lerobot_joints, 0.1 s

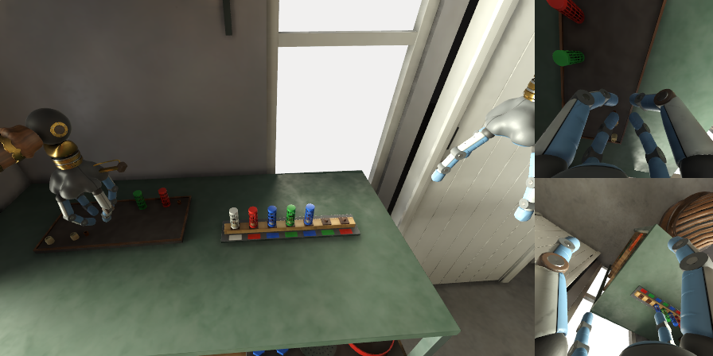R joints 70 105 -75 100 107 -101 -56, 628 -440 312, 0 0 -100, 0 100 0, 195, tips 0 -110 179, 109 0 179, 0 109 179, -109 0 179. L joints 78 85 -83 100 87 -97 90, 613 559 114, 0 -1 -100, -36 -93 1, 35, tips 0 27 179, 27 0 178, 0 -27 179, -27 0 179. Torso joints 254. Base. Camera 122 9 662, 79 8 -61, 10 -99 0
{"right_j1.pos": 69.8, "right_j2.pos": 104.6, "right_j3.pos": -75.4, "right_j4.pos": 100.0, "right_j5.pos": 107.2, "right_j6.pos": -101.2, "right_j7.pos": -56.2, "right_grip.pos": 100, "right_thumb_x.pos": 0.0, "right_thumb_y.pos": -109.6, "right_thumb_z.pos": 178.9, "right_index_x.pos": 109.4, "right_index_y.pos": 0.0, "right_index_z.pos": 179.0, "right_middle_x.pos": 0.0, "right_middle_y.pos": 109.4, "right_middle_z.pos": 179.0, "right_ring_x.pos": -109.4, "right_ring_y.pos": 0.0, "right_ring_z.pos": 179.0, "left_j1.pos": 78.4, "left_j2.pos": 85.3, "left_j3.pos": -83.3, "left_j4.pos": 99.9, "left_j5.pos": 86.8, "left_j6.pos": -96.8, "left_j7.pos": 90.1, "left_grip.pos": 18, "left_thumb_x.pos": 0.0, "left_thumb_y.pos": 27.4, "left_thumb_z.pos": 179.1, "left_index_x.pos": 27.4, "left_index_y.pos": -0.3, "left_index_z.pos": 178.3, "left_middle_x.pos": 0.4, "left_middle_y.pos": -26.9, "left_middle_z.pos": 178.9, "left_ring_x.pos": -27.1, "left_ring_y.pos": 0.5, "left_ring_z.pos": 178.6, "t1.pos": 253.7, "forward.pos": 0.0, "left.pos": 0.0, "turn_left.pos": 0.0}

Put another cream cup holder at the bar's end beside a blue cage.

{"right_j1.pos": 69.8, "right_j2.pos": 104.7, "right_j3.pos": -75.4, "right_j4.pos": 99.9, "right_j5.pos": 107.2, "right_j6.pos": -101.3, "right_j7.pos": -56.3, "right_grip.pos": 100, "right_thumb_x.pos": 0.0, "right_thumb_y.pos": -109.6, "right_thumb_z.pos": 178.9, "right_index_x.pos": 109.4, "right_index_y.pos": 0.0, "right_index_z.pos": 179.0, "right_middle_x.pos": 0.0, "right_middle_y.pos": 109.4, "right_middle_z.pos": 179.0, "right_ring_x.pos": -109.4, "right_ring_y.pos": 0.0, "right_ring_z.pos": 179.0, "left_j1.pos": 80.9, "left_j2.pos": 85.5, "left_j3.pos": -83.6, "left_j4.pos": 95.8, "left_j5.pos": 86.6, "left_j6.pos": -96.3, "left_j7.pos": 84.9, "left_grip.pos": 18, "left_thumb_x.pos": 0.0, "left_thumb_y.pos": 28.0, "left_thumb_z.pos": 178.7, "left_index_x.pos": 27.6, "left_index_y.pos": -0.4, "left_index_z.pos": 178.4, "left_middle_x.pos": 0.4, "left_middle_y.pos": -26.7, "left_middle_z.pos": 178.9, "left_ring_x.pos": -27.0, "left_ring_y.pos": 0.4, "left_ring_z.pos": 178.6, "t1.pos": 252.8, "forward.pos": 0.0, "left.pos": 0.0, "turn_left.pos": 0.0}
